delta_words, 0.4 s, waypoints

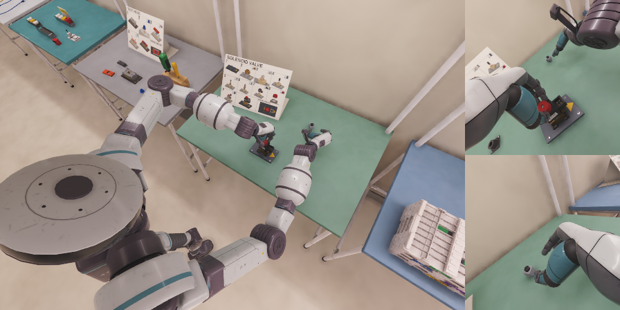R 373 1069 715, -1 58 81, 100 0 1, 28, tips 21 25 153, 22 91 155, 9 54 93. L 79 1026 644, -2 100 1, -73 -1 -69, 24, tips 21 -35 152, 33 -80 154, 9 -80 154. Base. Camera 1996, -8 87 48, 100 9 0

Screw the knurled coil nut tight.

R right 1 down 1 open 1t500500500i499500500m500500500 L right 0 tipnear 1 cw 38 tipright 1 close 15t501488497i499505499m500505498 B500500500
